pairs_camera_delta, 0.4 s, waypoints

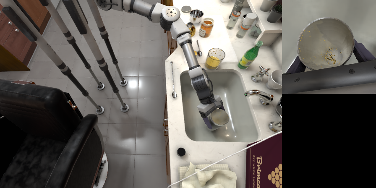R 382 134 771, 49 83 27, -81 55 -20, 90. Camera 1565, -9 -47 -88

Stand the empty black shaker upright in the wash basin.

position x=-1 y=+0 z=+0 rotation rx=+0.1 ry=+0.0 rz=+0.0 grip=+20
